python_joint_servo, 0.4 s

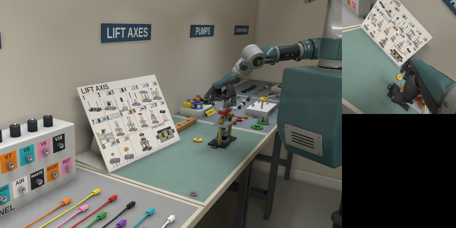R joints 117 50 -112 120 -97 51 -139, 492 -63 186, -4 2 -100, 83 56 -2, 27, tips 16 17 108, 16 75 109, 6 43 75, -10 41 66, -21 39 60. Torso joints 690. Base. Camera -406 837 504, 77 -57 -27, -58 -81 5
arm.servo_j([2.040, 0.875, -1.953, 2.098, -1.696, 0.891, -2.418])
arm.gripper.move(0.027)
arm.move_thumb(0.016, 0.017, 0.108)
arm.move_index(0.016, 0.075, 0.109)
arm.move_middle(0.006, 0.043, 0.075)
arm.move_ring(-0.010, 0.041, 0.066)
arm.move_little(-0.021, 0.039, 0.060)
torso.move(0.690)
base.move(0.000, 0.000, 0.000)

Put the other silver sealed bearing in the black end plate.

arm.servo_j([1.974, 0.704, -1.963, 2.234, -1.936, 0.863, -2.109])
arm.gripper.move(0.021)
arm.move_thumb(0.017, 0.022, 0.106)
arm.move_index(0.017, 0.071, 0.108)
arm.move_ring(-0.010, 0.040, 0.066)
arm.move_little(-0.020, 0.039, 0.060)
